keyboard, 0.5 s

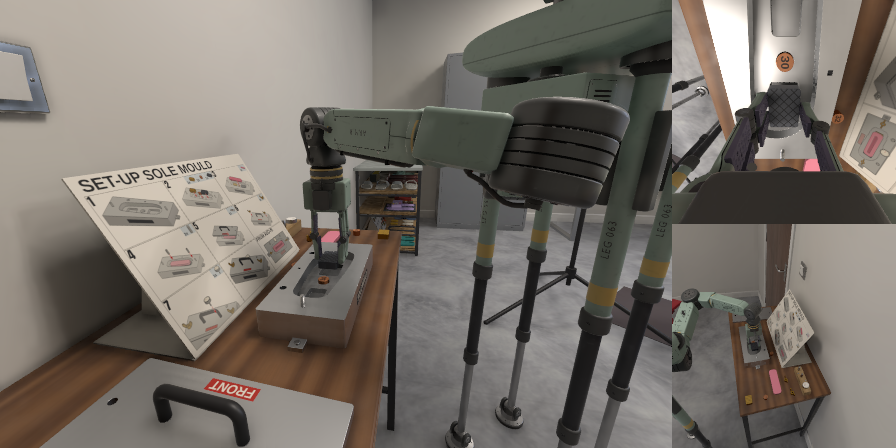R -21 236 578, 0 100 0, -97 0 25, 39. Base. Camera 1109, -1 29 96, 100 4 0

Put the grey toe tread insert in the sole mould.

> f8 x10
